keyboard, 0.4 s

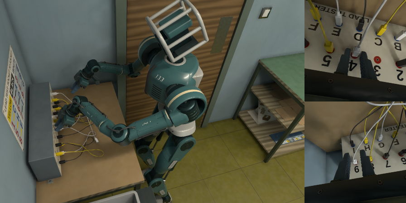R -397 1022 1096, -62 75 -21, 32 1 -95, 22. L -417 1036 817, -62 76 -19, 31 2 -95, 22. Base. Camera 1176, 6 70 71, 100 -8 0

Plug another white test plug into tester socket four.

L> d8 r20 w3
